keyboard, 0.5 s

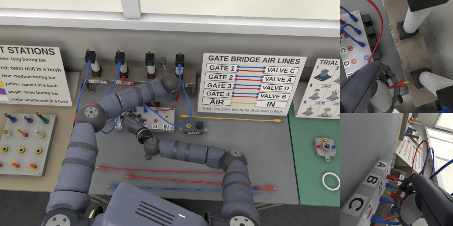R -164 1112 481, 5 42 91, -100 -6 8, 0, tips 18 39 105, 18 61 107, 7 45 63, -10 43 56, -22 42 51. L 45 1077 588, 64 66 40, 71 -71 3, 2, tips 17 -34 107, 18 -57 108, 7 -45 62, -10 -43 55, -22 -42 51. Base. Camera 1191, 0 92 40, 100 0 0

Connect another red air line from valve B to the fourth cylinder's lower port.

R> d2 f13 i1 L> r2 w10 e1 l1 x2
